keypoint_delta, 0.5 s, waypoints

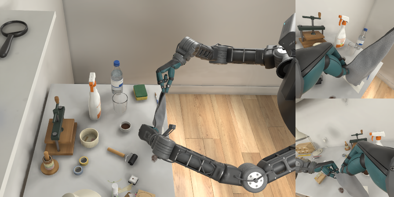R 125 985 1030, -1 65 -76, -100 0 1, 0, tips 15 40 125, 17 52 126, 6 45 63, -10 43 56. L 83 1141 932, 30 67 67, 91 1 -42, 0, tips 15 -40 125, 16 -52 126, 6 -45 63, -10 -43 55. Base. Camera 2061, 4 71 70, 100 -5 0

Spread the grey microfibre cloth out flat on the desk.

R491512493493502500485502503t506539479i508463477m500500500r500499501 L522488448451488532439489520t506463480i508537478m500500500r500501500
